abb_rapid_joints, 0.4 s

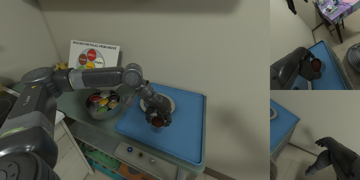R joints 106 58 -71 127 -101 96 -114, 405 -207 233, 0 0 -100, 100 0 0, 96, tips 15 -12 123, 21 106 124, 4 106 125, -13 107 122, -28 104 102. L joints 91 62 -85 120 102 -58 -18, 390 156 97, 1 0 -100, -29 96 0, 33, tips 15 -12 125, 15 -77 125, 6 -44 67, -10 -40 60, -21 -39 54. Torso joints 292. Base. Camera 85 49 497, 65 46 -60, 56 -83 -2
T_ROB_R: MoveAbsJ [105.7,57.6,-71.1,126.6,-100.8,96.3,-113.7], vmax, fine, tool0;
T_ROB_R: g_MoveTo 96.0;
T_ROB_R: Set_thumb [15.0,-12.1,123.1];
T_ROB_R: Set_index [21.1,105.7,124.2];
T_ROB_R: Set_middle [4.0,106.3,125.3];
T_ROB_R: Set_ring [-12.5,106.7,121.6];
T_ROB_R: Set_little [-28.1,104.4,102.2];
T_ROB_L: MoveAbsJ [91.4,62.2,-84.6,119.6,102.4,-58.4,-18.3], vmax, fine, tool0;
T_ROB_L: g_MoveTo 33.1;
T_ROB_L: Set_thumb [15.1,-12.1,124.6];
T_ROB_L: Set_index [15.0,-76.8,125.3];
T_ROB_L: Set_middle [6.3,-43.6,67.0];
T_ROB_L: Set_ring [-9.5,-40.1,59.5];
T_ROB_L: Set_little [-20.9,-39.5,54.2];
Set_torso [291.9];
Set_base [0.0,0.0,0.0];

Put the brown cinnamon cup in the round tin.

T_ROB_R: MoveAbsJ [105.1,57.8,-71.4,126.9,-101.3,95.9,-113.6], vmax, fine, tool0;
T_ROB_R: Set_thumb [14.9,-12.0,123.1];
T_ROB_L: MoveAbsJ [90.6,72.7,-80.5,113.7,117.6,-69.8,-44.7], vmax, fine, tool0;
T_ROB_L: g_MoveTo 18.2;
T_ROB_L: Set_thumb [16.1,-30.7,122.4];
T_ROB_L: Set_index [16.8,-58.8,122.2];
T_ROB_L: Set_middle [6.3,-44.2,63.4];
T_ROB_L: Set_ring [-10.4,-41.8,56.1];
T_ROB_L: Set_little [-20.8,-40.0,52.4];
Set_torso [295.7];
